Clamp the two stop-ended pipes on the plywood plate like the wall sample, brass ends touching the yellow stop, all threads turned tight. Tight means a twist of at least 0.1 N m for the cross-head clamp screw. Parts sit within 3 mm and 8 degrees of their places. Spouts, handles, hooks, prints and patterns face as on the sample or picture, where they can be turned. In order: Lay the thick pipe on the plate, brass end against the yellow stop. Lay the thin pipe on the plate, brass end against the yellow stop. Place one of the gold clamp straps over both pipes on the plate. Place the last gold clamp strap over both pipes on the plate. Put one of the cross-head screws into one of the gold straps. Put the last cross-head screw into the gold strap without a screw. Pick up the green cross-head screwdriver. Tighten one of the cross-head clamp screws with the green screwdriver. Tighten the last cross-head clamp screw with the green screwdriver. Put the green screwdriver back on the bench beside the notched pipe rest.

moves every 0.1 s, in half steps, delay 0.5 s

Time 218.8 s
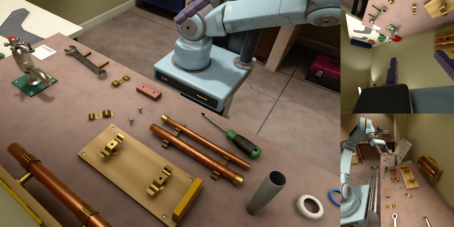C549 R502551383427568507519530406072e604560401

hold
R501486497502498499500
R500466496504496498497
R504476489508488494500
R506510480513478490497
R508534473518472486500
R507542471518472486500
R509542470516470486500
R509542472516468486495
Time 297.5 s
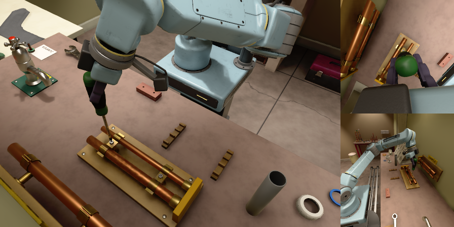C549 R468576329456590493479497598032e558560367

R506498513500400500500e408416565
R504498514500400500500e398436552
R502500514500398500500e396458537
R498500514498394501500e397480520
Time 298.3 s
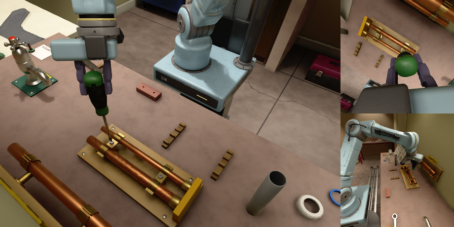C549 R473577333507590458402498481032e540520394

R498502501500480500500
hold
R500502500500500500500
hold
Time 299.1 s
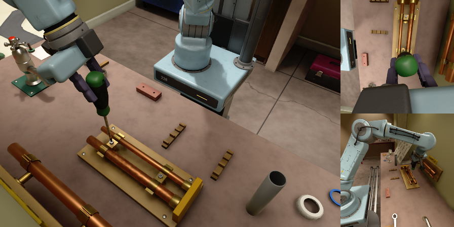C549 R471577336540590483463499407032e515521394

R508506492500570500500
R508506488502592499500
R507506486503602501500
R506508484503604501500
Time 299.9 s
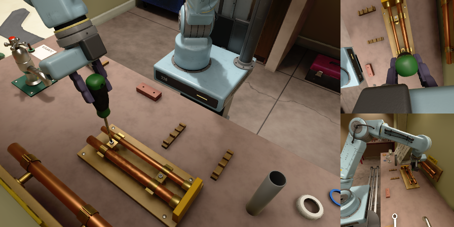C549 R472579335531590468430499428032e525520394

R492506488503596501500e567610433
R489506490502598499500e543612435
R487506490501598502500e521610438
R486506493501600502500e498604442
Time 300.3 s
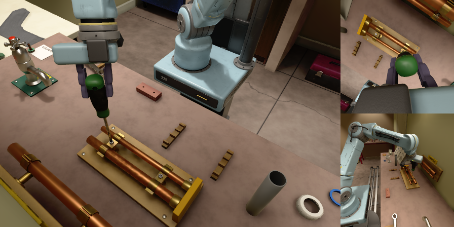C549 R472579332499590456400498498032e547526388

R484506498501604502500e476594447
R483506501501606502500e455576452
R482506504501608502500
R485506505501596502500e439518477
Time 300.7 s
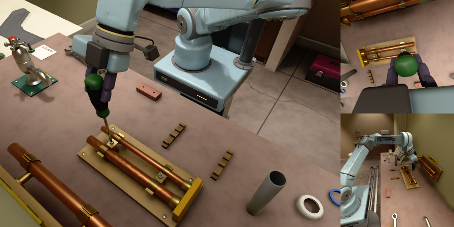C549 R471579330470590468425498567031e561549374

R487506506501576502500e449500490
R494498505500536500500
R500488500500492500500
R507484497498448501500
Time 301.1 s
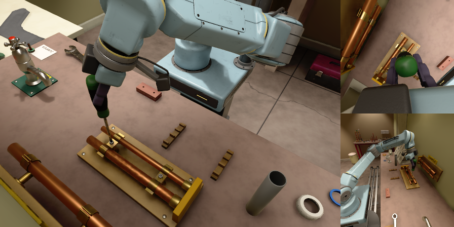C549 R468578329455590499492498600031e557567363

R513490494498412501500
R515496495500394500500e568452540
R517496499500392500500e552432549
R514496502500394500500e532414558
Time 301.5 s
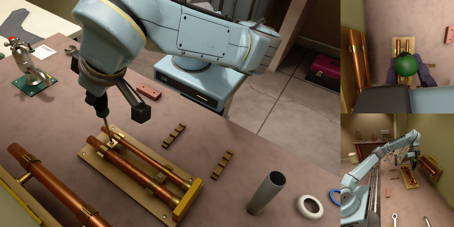C549 R466578330461589522544497590031e547568360

R514496507498398501500e509400564
R514498507498398501500e483392571
R513500510500400500500
R509500511500402500500
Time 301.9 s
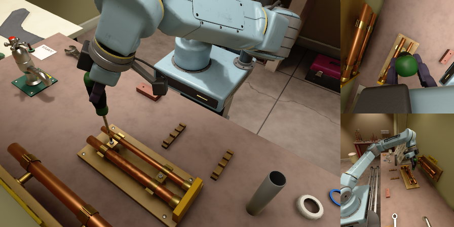C549 R468577329455589497487497599031e558561366

R506498513500402500500
R506498513500398500500
R502500514500398500500
R498500516500396500500
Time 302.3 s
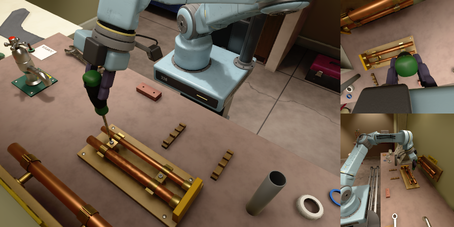C549 R471577330472590466420497560031e560540380

R496500515499394498500
R492502512499402498500e419512486
R491502510500416500500e445522474
R494504507500438500500e460520478
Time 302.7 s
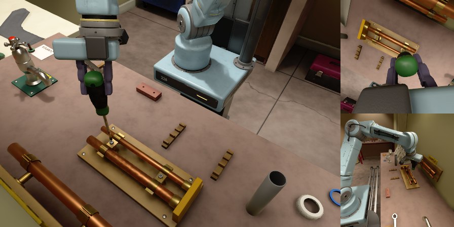C549 R473577332503590457401498489031e541520395

R497504503499468498500
R498500501
hold
hold
